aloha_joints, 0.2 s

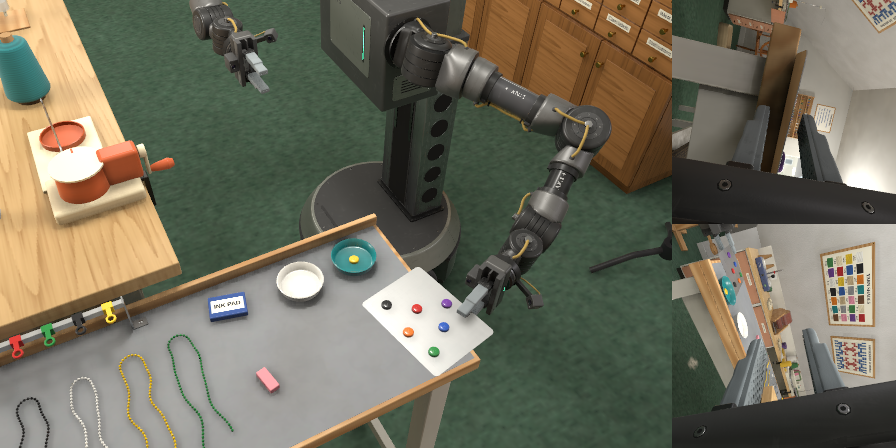R joints 105 15 -110 112 19 -4 -173, 442 177 191, -2 100 0, 0 0 100, 35. L joints 102 126 -131 99 28 6 -12, 313 793 -1, 93 37 0, 0 0 100, 28. Torso joints 496. Camera 831 1289 946, -32 -62 -72, -89 46 0
[1.779, 2.198, -2.278, 1.729, 0.496, 0.096, -0.202, 0.25, 1.828, 0.261, -1.915, 1.948, 0.336, -0.077, -3.011, 0.32, 0.496]

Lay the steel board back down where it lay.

[1.754, 2.209, -2.259, 1.746, 0.486, 0.092, -0.200, 0.25, 1.828, 0.261, -1.915, 1.950, 0.336, -0.078, -3.012, 0.32, 0.496]
